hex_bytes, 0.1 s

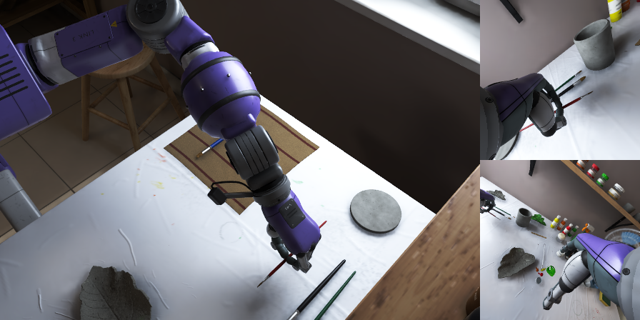R -357 526 296, 0 100 0, 63 0 -77, 96, tips 15 -12 123, 21 106 124, 4 106 125, -13 107 122. L 90 768 382, 4 100 -4, -69 6 72, 0, tips 18 -37 106, 20 -52 108, 7 -44 64, -10 -42 58. Base. Camera 1552, 0 78 62, 100 0 0

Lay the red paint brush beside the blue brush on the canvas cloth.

80080080080080080000080080080080080080080080080080080080078E8FA7CB8037FD7F1FF7800800800800800800800800800800800800800800800
